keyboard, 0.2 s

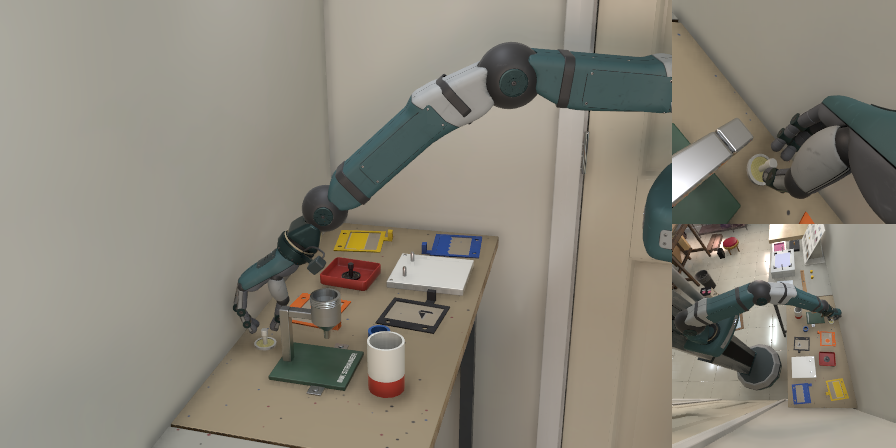R -150 701 1236, 0 100 0, -100 0 8, 20, tips 15 30 124, 24 65 125, 6 64 125. Camera 743, -1 39 92, 100 4 0

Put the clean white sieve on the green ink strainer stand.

> f8 x1 thumb 1 0 0 index 1 -2 0 middle 0 -1 0
